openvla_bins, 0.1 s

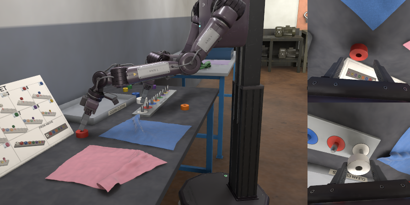R -58 -18 1518, -32 92 24, 9 28 -96, 54. L -298 90 1259, -43 88 18, 17 27 -95, 73. Base. Camera 1280, -3 -96 -28

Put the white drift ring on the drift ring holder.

128 128 127 128 128 128 102 128 128 128 128 128 128 169 128 128 128
